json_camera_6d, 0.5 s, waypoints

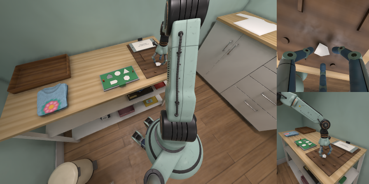R 178 -264 788, 0 52 85, 99 -14 8, 57, tips 0 -37 146, 32 18 147, -31 18 146. Base. Camera 592, 0 -52 -86
{"arm": {"position": [0.178, -0.264, 0.788], "rotation": [-0.161, -0.843, 0.514, 0.987, -0.139, 0.081], "gripper": 0.057, "thumb": [0.000, -0.037, 0.146], "index": [0.032, 0.018, 0.147], "middle": [-0.031, 0.018, 0.146]}, "base": [0.000, 0.000, 0.000]}

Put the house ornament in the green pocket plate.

{"arm": {"position": [0.176, -0.256, 0.806], "rotation": [-0.161, -0.843, 0.514, 0.987, -0.139, 0.081], "gripper": 0.058, "thumb": [0.000, -0.037, 0.146], "index": [0.032, 0.019, 0.146], "middle": [-0.031, 0.018, 0.147]}, "base": [0.000, 0.000, 0.000]}
